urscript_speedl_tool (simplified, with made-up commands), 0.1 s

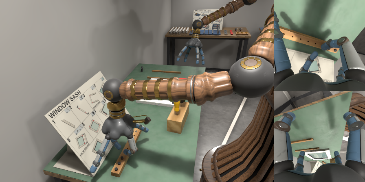R 401 573 1580, -19 94 -29, 21 -24 -95, 195, tips 0 -109 179, 110 0 179, 0 110 179, -110 0 179. L -95 602 634, 1 100 1, 72 0 -70, 22, tips 0 21 163, 146 0 158, 0 -20 163, -144 0 159. Base. Camera 653, -3 46 89, 100 6 0

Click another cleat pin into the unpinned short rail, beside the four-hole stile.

right: speedl(in_tool([0.000, 0.000, 0.000, 0.00, 0.00, 0.00]), a=5)
right: rq_move(0)
right: set_thumb([0.000, 0.000, 0.000])
right: set_index([0.000, 0.000, 0.000])
right: set_middle([0.000, 0.000, 0.000])
right: set_ring([0.000, 0.000, 0.000])
left: speedl(in_tool([-0.015, 0.008, 0.096, 0.00, 0.00, 0.00]), a=5)
left: rq_move(226)
left: set_thumb([0.000, 0.000, 0.000])
left: set_index([0.000, 0.000, 0.000])
left: set_middle([0.000, 0.000, 0.000])
left: set_ring([0.000, 0.000, 0.000])
set_base([0.000, 0.000, 0.00])
